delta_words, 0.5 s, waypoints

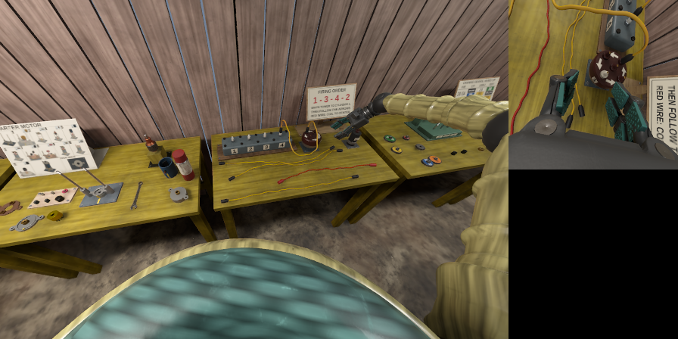R 458 585 766, -58 80 14, -8 -23 97, 59. Base. Camera 1548, 0 77 64, 100 0 0

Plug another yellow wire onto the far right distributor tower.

R right 20 down 77 away 24 tipnear 1 ccw 16 tipright 31 close 1 B500500500
